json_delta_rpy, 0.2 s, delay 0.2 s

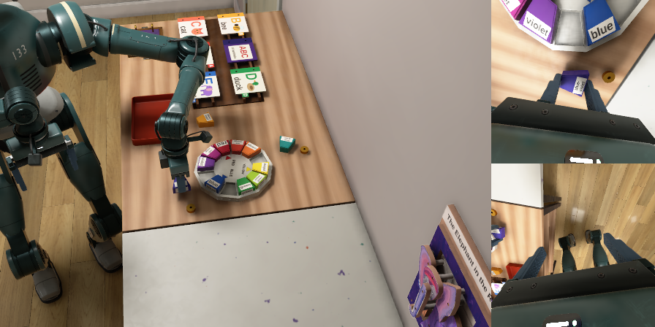R 417 2 227, 0 0 -100, 0 -100 0, 110. L 443 309 43, -2 1 -100, 95 -32 -2, 44. Base. Camera 1372 -56 1173, -58 36 -73, 53 85 0

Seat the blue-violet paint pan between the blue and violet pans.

{"left": {"position": {"x": 1.1, "y": 16.6, "z": 4.9}, "rotation": {"roll": 0.1, "pitch": 0.3, "yaw": -16.5}, "grip": 0.37}}
